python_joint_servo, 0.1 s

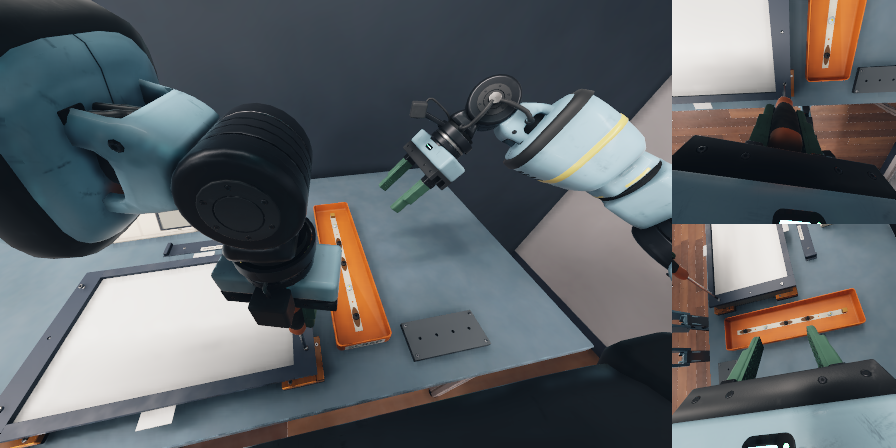R joints 105 53 -67 96 -65 78 133, 521 -190 214, 1 65 -76, 100 0 1, 62. L joints 148 15 -101 122 117 -73 84, 314 16 203, 1 1 -100, -27 -96 -1, 29. Torso joints 428. Base. Head -10 45. Camera 183 -15 490, 70 -13 -70, -18 -98 0
right.servo_j([1.841, 0.918, -1.171, 1.680, -1.129, 1.364, 2.323])
right.gripper.move(0.062)
left.servo_j([2.581, 0.269, -1.760, 2.132, 2.050, -1.282, 1.461])
left.gripper.move(0.029)
torso.move(0.428)
base.move(0.000, 0.000, 0.000)
head.move(-0.178, 0.780)

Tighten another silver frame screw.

left.servo_j([2.652, 0.251, -1.824, 2.130, 2.093, -1.209, 1.940])
left.gripper.move(0.000)
